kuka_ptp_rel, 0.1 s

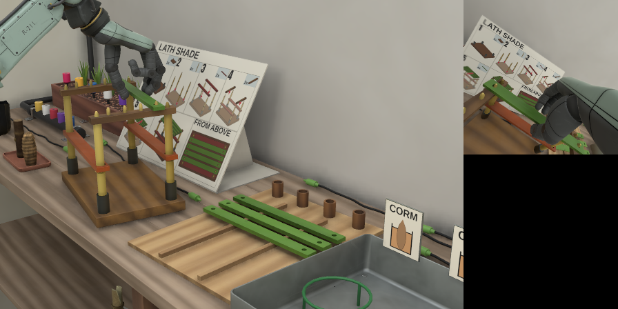R joints -17 37 83 -18 -82 23, 789 170 244, 9 -1 -100, 98 -17 9, 33, tips 19 30 149, 30 82 150, 8 82 150, -13 48 77. Torso joints 756. Base. Camera 109 -1100 585, 56 76 -33, 80 -60 -1

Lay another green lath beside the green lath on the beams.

; hold
